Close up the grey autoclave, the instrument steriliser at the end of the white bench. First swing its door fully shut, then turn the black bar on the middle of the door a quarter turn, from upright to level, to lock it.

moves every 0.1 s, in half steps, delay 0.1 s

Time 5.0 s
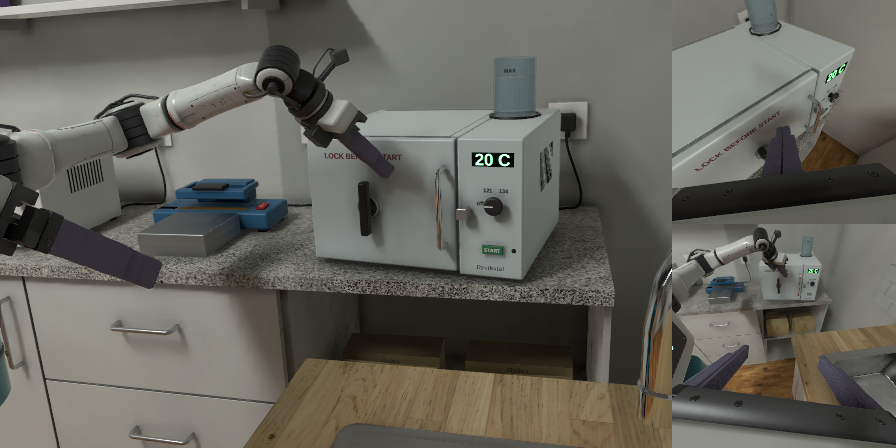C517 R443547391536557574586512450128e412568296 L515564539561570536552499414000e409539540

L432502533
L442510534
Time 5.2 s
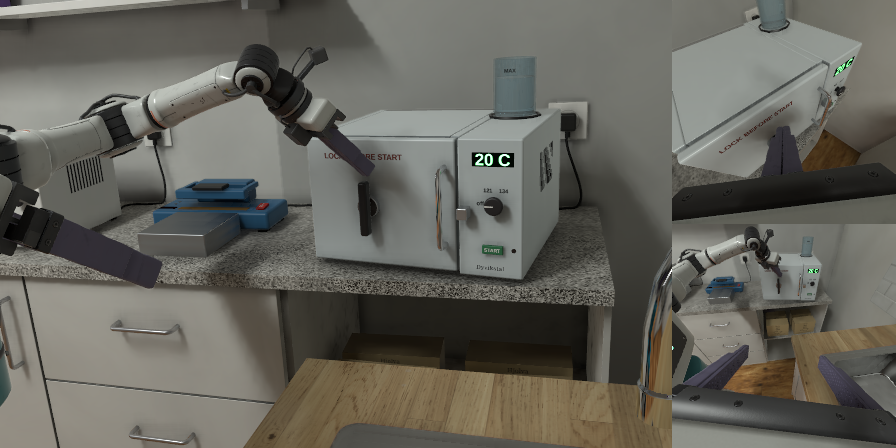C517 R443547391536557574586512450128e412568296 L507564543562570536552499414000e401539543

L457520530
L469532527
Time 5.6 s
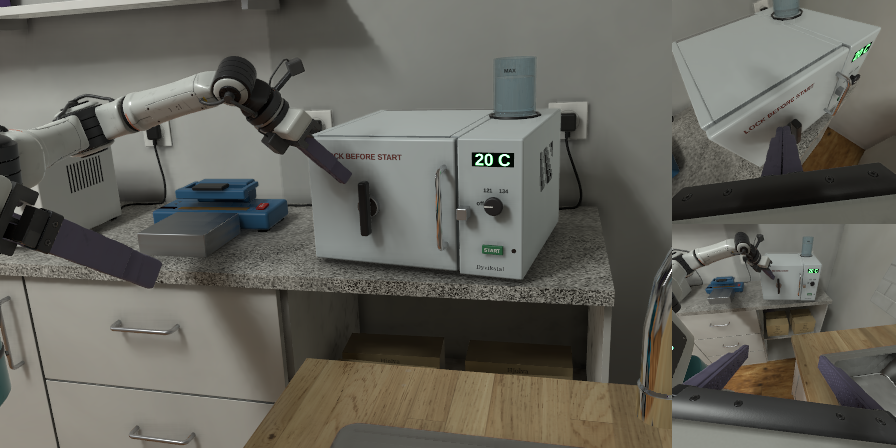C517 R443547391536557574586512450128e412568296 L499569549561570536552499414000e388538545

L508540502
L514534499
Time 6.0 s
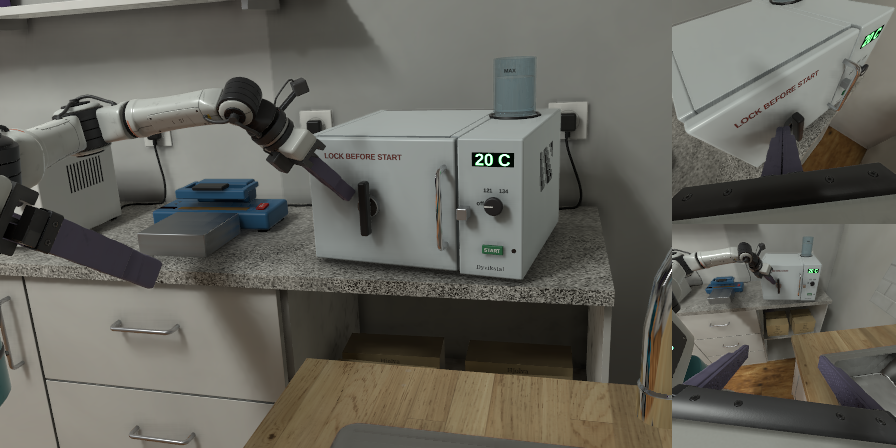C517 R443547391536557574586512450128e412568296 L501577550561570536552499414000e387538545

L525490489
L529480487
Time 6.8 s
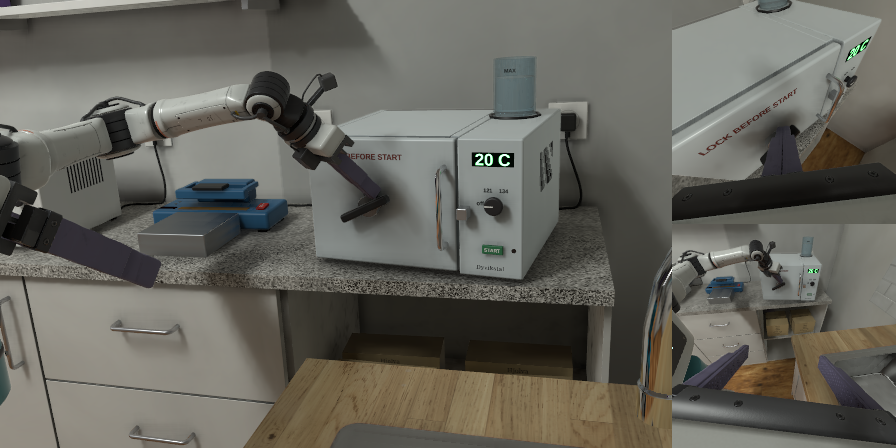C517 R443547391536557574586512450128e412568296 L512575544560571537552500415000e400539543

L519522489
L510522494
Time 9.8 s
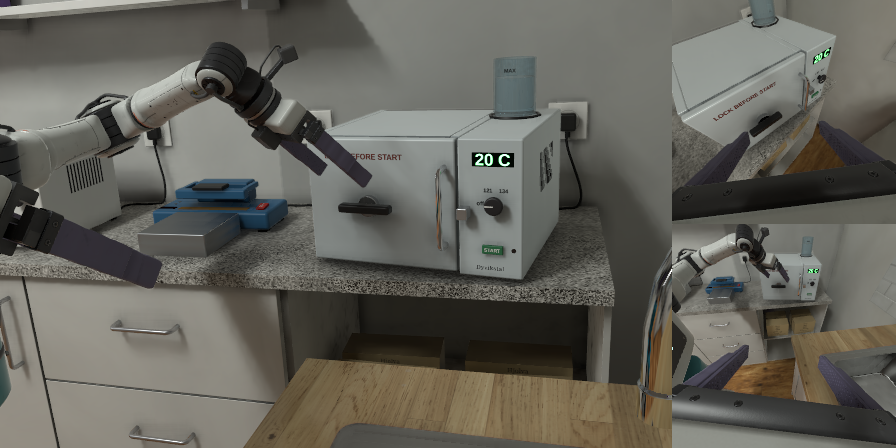C517 R443547391536557574586512450128e412568296 L498562526561570536552499415128e399538543

hold
hold
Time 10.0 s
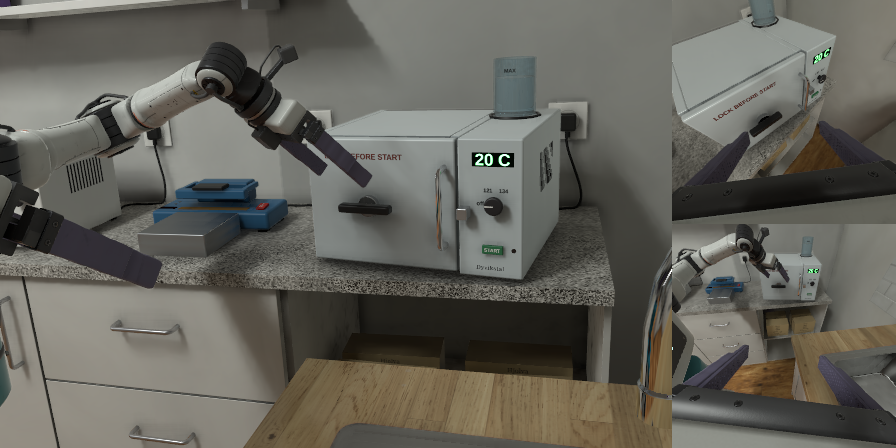C517 R443547391536557574586512450128e412568296 L498562526561570536552499415128e399538543

hold
hold
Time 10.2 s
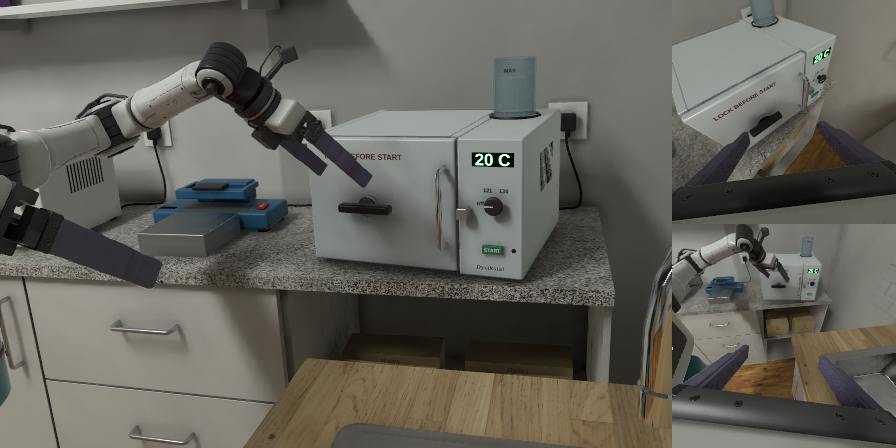C517 R443547391536557574586512450128e412568296 L498562526561570536552499415128e399538543

done
